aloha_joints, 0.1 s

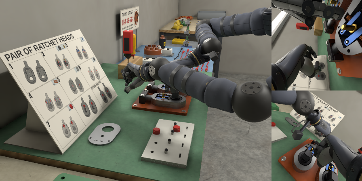R joints 70 54 -89 134 14 -76 93, 502 -145 63, 34 12 -93, 94 -4 34, 0, tips 22 44 80, 17 48 124, 6 44 74, -10 41 66, -22 39 59. L joints 66 5 -74 68 62 -26 -46, 663 -171 61, 68 -25 -69, 10 96 -26, 5, tips 18 -33 106, 18 -62 108, 7 -44 74, -10 -40 66, -22 -39 59. Torso joints 681. Base. Camera 681 778 422, -6 -93 -37, -100 6 0
[1.157, 0.089, -1.297, 1.180, 1.081, -0.451, -0.810, 0.05, 0.018, -0.033, 0.106, 0.018, -0.062, 0.108, 0.007, -0.044, 0.074, -0.010, -0.040, 0.066, -0.022, -0.039, 0.059, 1.225, 0.943, -1.560, 2.341, 0.243, -1.332, 1.625, 0.00, 0.022, 0.044, 0.080, 0.017, 0.048, 0.124, 0.006, 0.044, 0.074, -0.010, 0.041, 0.066, -0.022, 0.039, 0.059, 0.681, 0.000, 0.000, 0.000]

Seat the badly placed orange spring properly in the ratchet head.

[1.157, 0.089, -1.297, 1.180, 1.080, -0.451, -0.810, 0.05, 0.018, -0.032, 0.107, 0.018, -0.062, 0.108, 0.007, -0.044, 0.074, -0.010, -0.040, 0.066, -0.022, -0.039, 0.059, 1.251, 1.003, -1.571, 2.339, 0.276, -1.186, 1.558, 0.00, 0.022, 0.044, 0.080, 0.017, 0.048, 0.125, 0.006, 0.044, 0.074, -0.010, 0.040, 0.067, -0.022, 0.039, 0.059, 0.681, 0.000, 0.000, 0.000]
